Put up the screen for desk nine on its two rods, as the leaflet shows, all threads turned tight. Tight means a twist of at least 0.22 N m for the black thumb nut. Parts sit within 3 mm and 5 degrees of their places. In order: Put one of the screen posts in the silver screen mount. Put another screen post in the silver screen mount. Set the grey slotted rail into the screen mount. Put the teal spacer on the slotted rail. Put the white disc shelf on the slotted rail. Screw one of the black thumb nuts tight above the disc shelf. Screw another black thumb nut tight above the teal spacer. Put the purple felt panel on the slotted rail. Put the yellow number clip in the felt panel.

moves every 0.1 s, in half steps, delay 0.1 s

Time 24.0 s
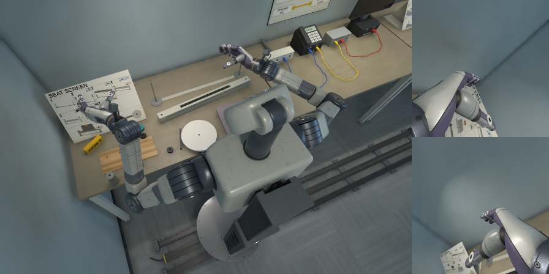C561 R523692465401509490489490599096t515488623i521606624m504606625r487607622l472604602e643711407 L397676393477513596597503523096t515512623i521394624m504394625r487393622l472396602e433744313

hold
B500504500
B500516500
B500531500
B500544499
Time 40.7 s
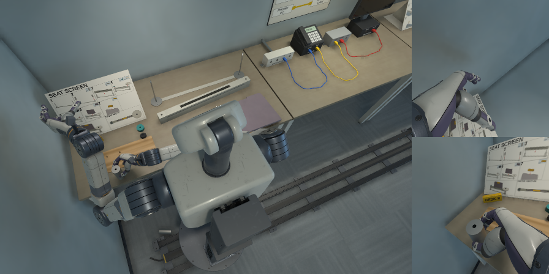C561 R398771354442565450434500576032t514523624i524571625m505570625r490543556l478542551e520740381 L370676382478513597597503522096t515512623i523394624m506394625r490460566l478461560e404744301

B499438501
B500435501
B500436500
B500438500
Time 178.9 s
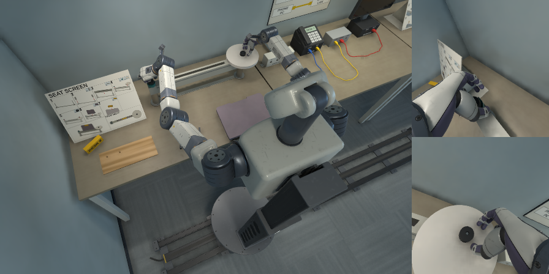C561 R565746539480598499476496597044t515517624i524577625m506574625r490540566l479539559e616707442 L423746483494594534600505504043t515482624i524424625m507424625r490459566l479461559e466708384

R432500451t507504501m500502500 L524504431
R468500433t515506503m500501500 L549502463t492493500
R512500437t519505503i500499500m500498500 L559500516t496496500
R561502475t504502500i500499500m500501500 L539502557t499499500
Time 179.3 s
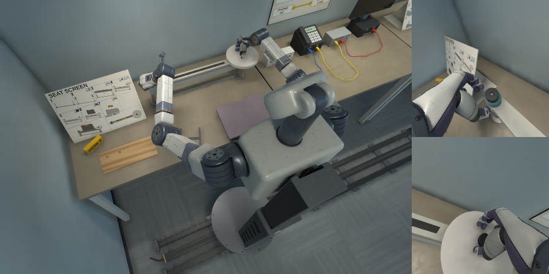C561 R553745532481598499476496597045t511516624i524576625m506576625r490540566l479539559e614711441 L426746470493594535600505505044t516483625i524424625m507424625r490459566l479461559e459718372

R581506516i500501500 L509500582
R574508551i500501500m497492498 L480498574
R546506573m496487498 L456500537
R489500556t500499500i498495500m498494499 L447496486m500501500
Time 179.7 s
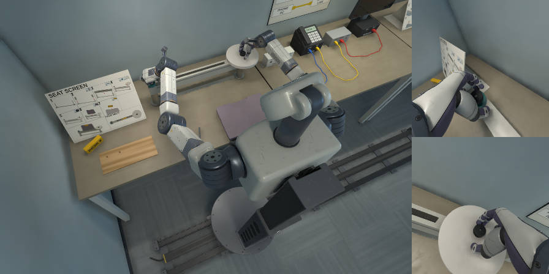C561 R563746532481598499475496597048t515518624i526580626m507580626r490540566l479539559e622713439 L427747482494594534600504505044t515482625i524423625m506423626r490459566l479461559e467709384

R436498524t499500500i500499500m499500500 L455498440
R420498486 L487504422e443556423
R430500452 L526504430e461552432
R469500450t514507502 L533502468t492493499
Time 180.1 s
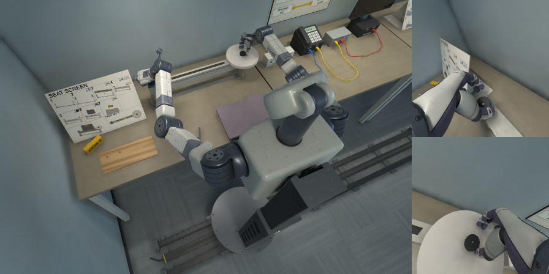C561 R559746539482598499477497597049t499512622i524576626m506576625r490540566l479539559e611706442 L422746476494593535600505504050t525489625i524424625m506424625r490459566l479461559e461714377

R523500482t516509501e542518491 L517500530t496496499
R549502510t504502500e539500499 L503502552t499499500
R532506511t501500500 L505500533
hold
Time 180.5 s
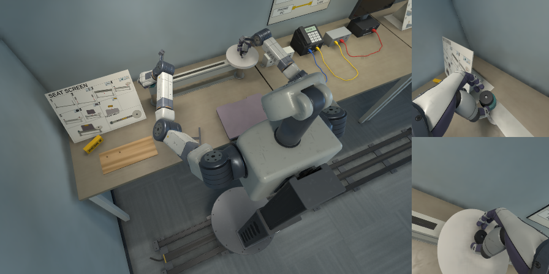C561 R558746533481598500476496597043t517519624i524577626m506576625r490540566l479539559e617710441 L425746476494594534600505505043t515482624i524424625m506424625r490459566l479461559e462714378

Rt498499500
hold
Rt499507500i500492500m501493500 Lt500493500i500507500m500508500
Rt500512500i500487500m501488500 Lt500488500i500512500m500512500
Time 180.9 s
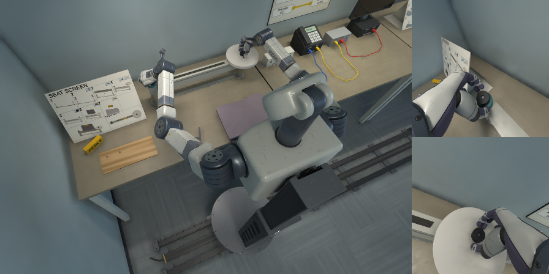C561 R559745533481598499476496597044t515518624i524577626m506576625r490540566l479539559e618711441 L425746476494594534600505504043t515482624i524424625m506424625r490459566l479461559e462713379

Rt500512500i500487500m500488500 Lt500488500i500512500m500512500
Rt500502499i499500499m500501499 Lt501498499i500500499m500500499
Rt501513496i499496498m499497497r500501498l500500498 Lt502487496i499503498m499505496r500500498l500500498
Rt502524492i498491496m499492495r500500497 Lt502475491i498508496m499510494r500500497l501500497
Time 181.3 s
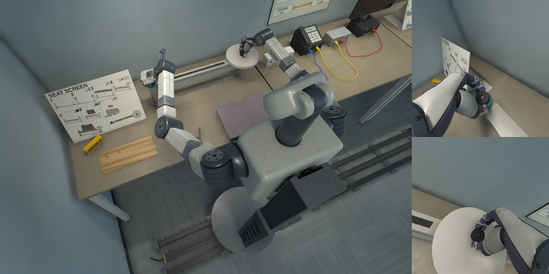C561 R559746534481598499477496597031t515523625i524568626m506569626r490540566l479539559e618710441 L425746477494594534600505504030t515477625i524432626m507431627r490459566l479461559e462713379

Rt502528491i498488496m499489496r500500497l501500497 Lt503472491i498511497m499513495
Rt502529491i498486496m500487496r500500497 Lt503472491i498514497m500515495r500500497l501499497
Rr500500497l501501498 Lt502473491r500500497
Rr500500497l500500498 Ll500500498
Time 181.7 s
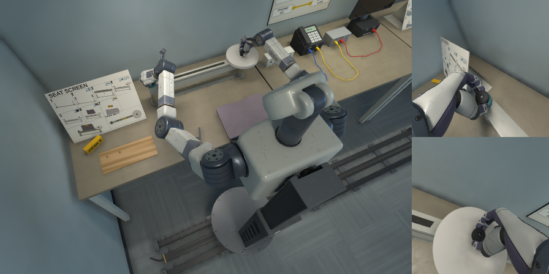C561 R559746534481598499476496597028t516525624i523567625m506568624r490540562l479539556e618711441 L426746477494594534600505504028t515475624i524432625m506431625r490460562l479461556e462713379

Rr500500497l500500498 Lt502472490r500500497l500500498
hold
Rt501529490r500501497l500501498 Lr500499497l500499498
R501498502500504500500 L500498500500504500500
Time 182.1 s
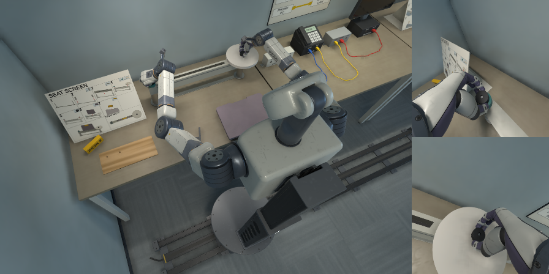C561 R559746534481598499477496597028t516524624i523567625m506568624r490540558l479540553e618711441 L426746477494594534600505504028t515475624i524433625m506432625r490459558l479460553e462713379

R501498502501518502500 L497498499500516500500
R500498500503530501500r499501499l500501498 L497498499500530500500m499514495r499499499l500499499
R502498499502536499500 L497498499500538500500t501474492i499511497m499512496
R503498501500538500500 L497498499500538500500t500471490i499512496m500512495r500499499l500499499
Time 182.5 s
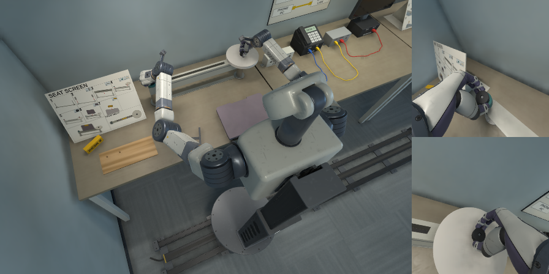C561 R559746534481598503494496600028t511525624i524566625m507569625r490541557l478541551e617712440 L425746477500594535599505486028t518476624i523433625m505433625r490458557l478459552e459715374

R503498501500540500500t507528491r500502499 L498498501500538500500t498471490r500499499
R504498500500536500500 L498498501500536500500t497470489m500511496
R505500502500528500500t512528491i498489497m499484494 L498498501502528499500t496470490m500510497
R504500500500520500500 L498498501502520499500
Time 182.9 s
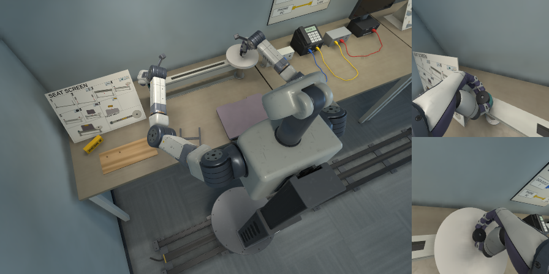C561 R558746534481598507516496599027t508526623i524565625m507570625r490543556l478542551e614713440 L425746477508594533593505465027t519476624i523433625m506434624r490457556l478458551e455716370

R506498499502516499500t514528491 L500498500500516500500
R505500502501516497500 L501498502500514500500t495470490
R504500500499516498500 L501498502502514499500
R504498500500516500500t515528490m498484493 L500498500502514499500t494470489
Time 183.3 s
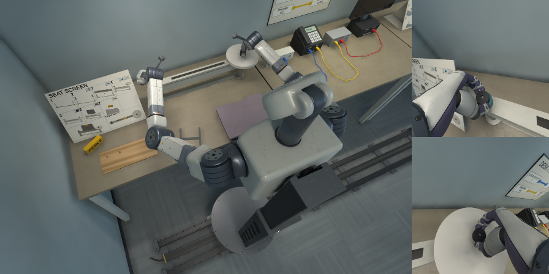C561 R558746534483598509527496596027t509526623i524565625m508570625r490543556l478542551e612713440 L425746477511594533589505455027t519476625i523433625m506434624r490457556l478458551e453716368

R504500500500516500500 L501498502500514500500
R504498500500516500500t516528490i497488496 L501498502500514500500
R504498500500516500500 L501498502499516498500t493470489i499511497
R504498500500516500500 L501500502499516498500
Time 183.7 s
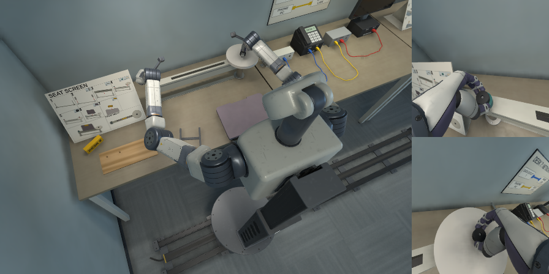C561 R559746534483598510535496593027t510526623i524566625m507570625r490543556l478542551e609712440 L425746477514594532585505447028t519476625i523433625m506434624r490457556l478458551e452716367

R504498500500516500500t515528490m498483493 L500500500500514500500e490492494
R504498500500516500500 L500500500500514500500t491470489m501509498
R504498500500516500500 L500500500502516499500
R504498500500516500500 L500500500501516497500
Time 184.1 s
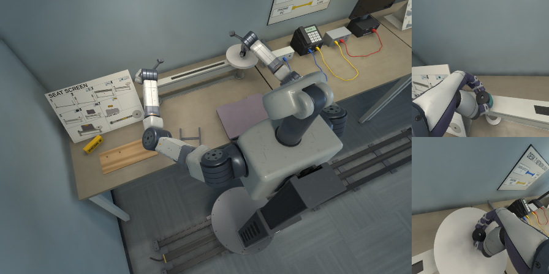C561 R559746534484598512544496590027t512526624i524566625m506570625r490543556l478542551e607712440 L425746477516594530580505440028t518476625i523433625m506434624r490457556l478458551e451715366

R504498500499516498500t516528490m499484494 L500500500499514498500
R504498500499516498500 L500500500500514500500
R504498498502516499500 L500500500500516500500t490470489
R504498498502520499500 L500500500499518498500
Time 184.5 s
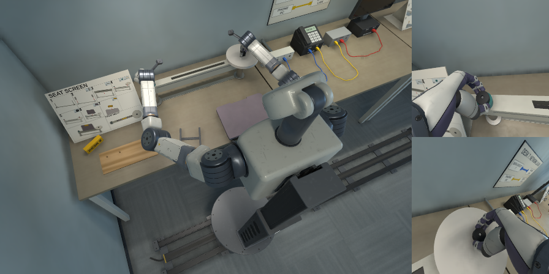C561 R559746534486598513551496586027t513526624i524566625m506569625r490543556l478542551e604711440 L425746477519594529574506433028t518476625i523433625m506434624r490457556l478458551e450714365

R504500498500528500500 L501500502499526498500
R500500500500494500500 L500500500500494500500
hold
Rt507525491i498487495
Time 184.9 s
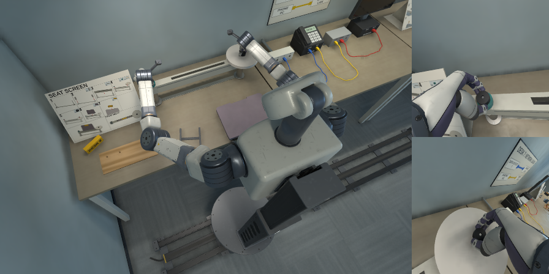C561 R558746534486598514552495585024t522528624i524566625m505569625r490543556l478542551e602710440 L425746477520594528573505431027t511475624i524433625m507434625r490457556l478458551e450713366

Rt501523492
hold
R501498497500508500500t499523492 Lt500471490
R505498496498520501500
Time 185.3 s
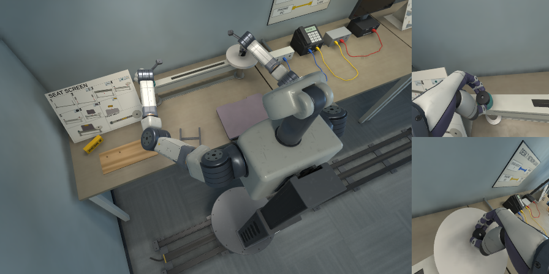C561 R559746534486598514552495585024t523528624i524565625m505569625r490543556l478542551e603711440 L425746477519594528573505432027t510475624i524433625m507433625r490457556l478458551e450714366

R505498496498530501500t498523492i497488496
R505498496499534498500
R506498495499536498500 Lt501471490
R506500495497536499500t501523492m500482493
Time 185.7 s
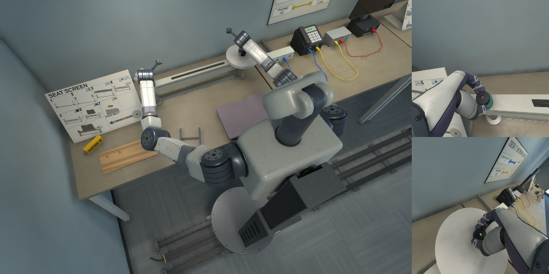C561 R558746534489598516568496574025t518528624i524565625m505570625r490543556l478542551e598708440 L425746477520594528573505432027t510475624i524433625m507434625r490457556l478458551e450714366

R508500494498536501500
R508500494499536498500 Lt502471490m499509497
R509500491499532498500
hold
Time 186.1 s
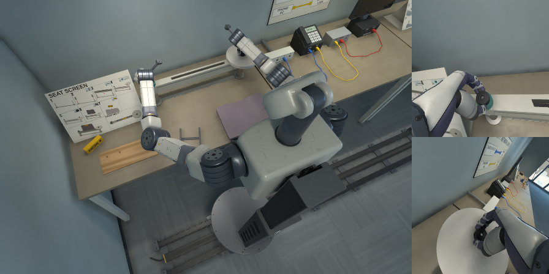C561 R558746534492598518582496557025t513528623i524564625m507572626r490543556l478542551e587701440 L425746477520594528573505432027t511476624i524433625m507434625r490457556l478458551e450714366

Rt505525491i498490497m499483494 Lt503470490
hold
Lt504470489
R501498497500500500500 L501498497
hold
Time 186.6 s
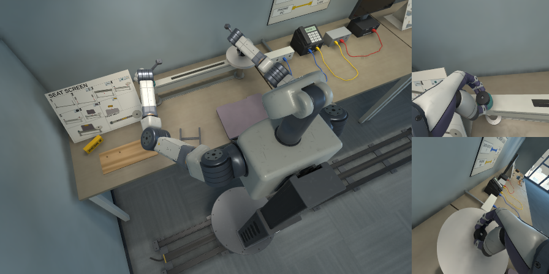C561 R557746534492598519584496554025t512529623i525564625m507573626r490543556l478542551e584698440 L425746477520594528573505432027t511476624i524433625m507434624r490457556l478458551e450714365

hold
Lt505471490i499513496m499510497
R499498498500500500500
hold
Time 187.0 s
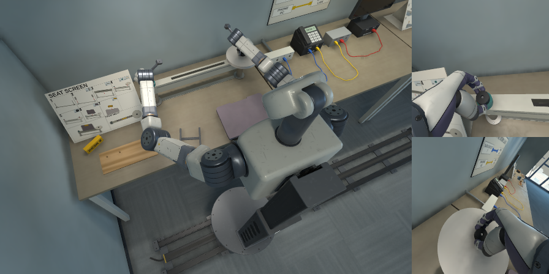C561 R557746535492598519584497555024t511529623i525564625m507573626r490543556l478542551e584698440 L425746477520594528573505432027t512475624i524433625m507433625r490457556l478458551e450714365

R501498497
hold
hold
R500500500500500500500 Lt506471490i498513496
hold
